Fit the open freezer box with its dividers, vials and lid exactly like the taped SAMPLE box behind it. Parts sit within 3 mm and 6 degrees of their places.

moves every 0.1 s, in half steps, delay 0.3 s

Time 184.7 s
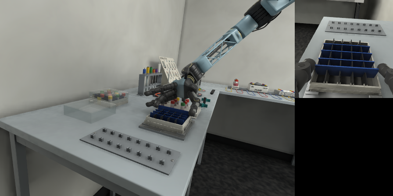C514 R531544403460545420410499544120t500433680i530626656m500576679r470627655e638431472

R500502500
hold
hold
Rt500509501m500488502
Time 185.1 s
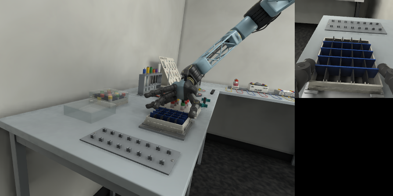C514 R531546403460545420410499544120t500433680i530626656m500576679r470627655e638433472

Rt500503500m500495501r500501499
Rt500499500m500501500r500501500
hold
Rt500499500m500501500
hold
Rt500498500m500502500
Rt500496501m500504501
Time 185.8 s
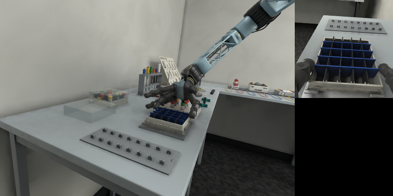C514 R531546403460545420410499544124t500431680i530626656m500578679r470627655e638433472

Rr500500501
Rt500497500m500501500
Rt500493498i500499501r500498502
R503486503501500499500t500497496m500500499r500497503
R508460506504498499500t500502496m500497499
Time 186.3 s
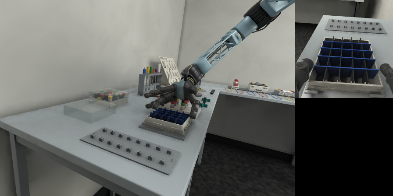C514 R531546403460545420410499544132t500427680i530626656m500582679r470628654e638433472

R516452515512494495500t500507497m500494499e498426515
R526466523525488489500t500508498m500491499e475402517
R530484527535482485500t500506499m500490500e442376516
R530490527538480485500t500504500m500489500e416364511
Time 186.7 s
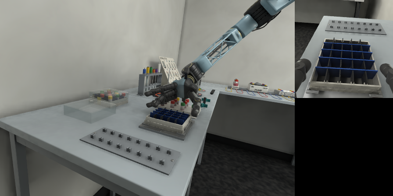C514 R531543403461546420410499544132t500425678i530625656m500581679r470624657e638429473

R530492524538480485500t500503500m500489500e406364500
R528490523538482488500t500504500m500488500
R524492518536484489500t500506500m500489500
R523494517536484489500t500507500m500488500
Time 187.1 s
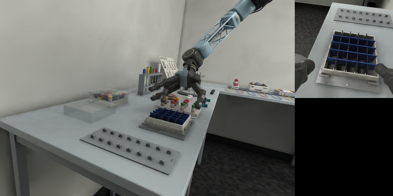C514 R537538408473565429406499534113t500433676i530625656m500569678r470624657e629406476

R520494517536482489500t500508500m500488500
R520494517535482491500t500508500m500488500
R518494514532486493500t500508500m500488500
R516496512526488496500t500508500m500488500
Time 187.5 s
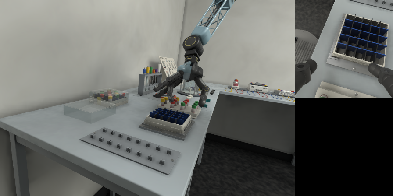C514 R544537413487584448402499521092t500439676i530625656m500554678r470624657e604377470

R515496511523490496500t500508500m500488500
R515496511521490497500t500509500m500488500
R515496511523490498500t500510500m500488500
R516498509521490497500t500511500m500495500
